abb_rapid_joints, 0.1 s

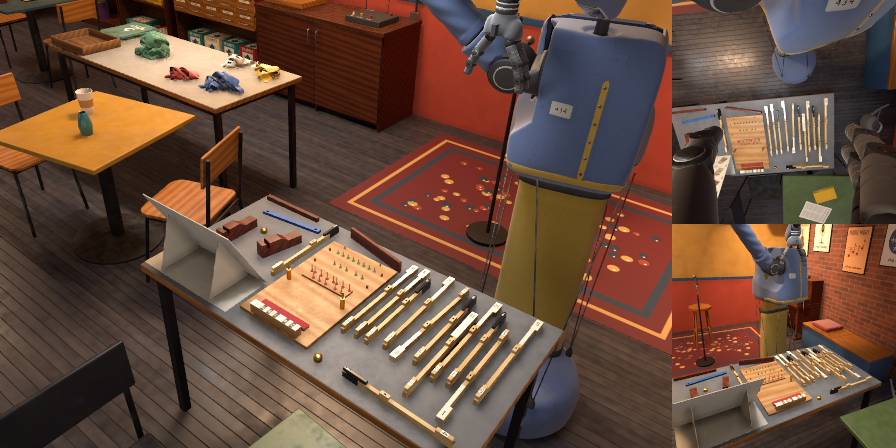R joints 166 51 -106 144 -79 63 113, 339 -237 735, 0 0 -100, 36 93 0, 152, tips 0 -92 177, 15 90 178, -15 90 178. Torso joints 860. Base. Camera 1999 87 1293, -75 -37 -55, -45 89 2
MoveAbsJ [165.5,51.4,-105.7,143.6,-78.8,62.9,112.9], vmax, fine, tool0;
g_MoveTo 152.3;
Set_thumb [0.0,-91.9,176.7];
Set_index [15.2,90.2,178.2];
Set_middle [-15.2,90.2,178.2];
Set_torso [860.5];
Set_base [0.0,0.0,0.0];

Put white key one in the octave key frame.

MoveAbsJ [164.6,50.9,-105.7,143.6,-78.1,62.0,113.7], vmax, fine, tool0;
Set_thumb [0.0,-88.9,176.7];
Set_index [15.2,87.2,178.2];
Set_middle [-15.2,87.2,178.2];
